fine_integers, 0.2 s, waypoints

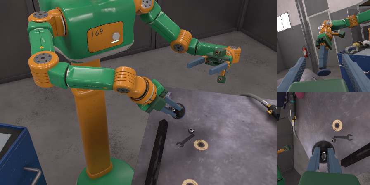R 441 58 1039, 6 71 -71, -10 -70 -71, 13. L 381 209 1103, 22 -96 19, -96 -24 -13, 70. Camera 898 -372 1579, -66 44 -61, 55 83 0
44063,5790,103937,-23510,1422,-200,1282,38139,20874,110293,11704,-10673,15696,7025

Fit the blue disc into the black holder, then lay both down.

44947,5544,99684,-25351,-1256,-1991,0,38152,20866,110287,11704,-10674,15691,7025
